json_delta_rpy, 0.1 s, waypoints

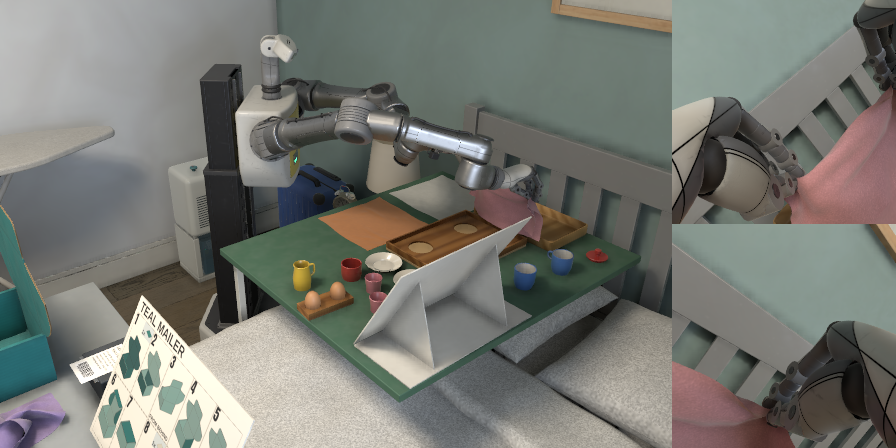R 852 -396 175, 53 23 -82, 75 33 58, 0, tips 18 47 134, 27 55 136, 4 52 135, -11 51 132. L 722 -256 184, 46 12 -88, -85 -21 -47, 0, tips 20 -55 130, 28 -62 136, 5 -59 135, -11 -53 132. Base. Camera 449 -2114 978, -8 88 -47, 100 8 -1

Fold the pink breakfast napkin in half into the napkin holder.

{"right": {"position": {"x": -3.7, "y": -2.6, "z": -1.3}, "rotation": {"roll": 0.0, "pitch": 0.2, "yaw": 0.2}, "thumb": {"thumb_x": 5.2, "thumb_y": 40.1, "thumb_z": -22.8}, "index": {"index_x": -9.1, "index_y": -25.0, "index_z": -13.0}, "middle": {"middle_x": 1.5, "middle_y": -10.9, "middle_z": -6.3}, "ring": {"ring_x": 0.0, "ring_y": 0.2, "ring_z": 0.1}}, "left": {"position": {"x": -3.2, "y": -3.1, "z": -1.7}, "rotation": {"roll": 0.0, "pitch": 0.1, "yaw": 0.1}, "thumb": {"thumb_x": 2.8, "thumb_y": -25.8, "thumb_z": -15.9}, "index": {"index_x": -7.2, "index_y": 24.1, "index_z": -11.4}, "middle": {"middle_x": 0.5, "middle_y": 11.1, "middle_z": -5.9}, "ring": {"ring_x": 0.0, "ring_y": 0.1, "ring_z": 0.0}}, "base": {"forward": 0.2, "left": 0.1, "turn_left": 0.0}}
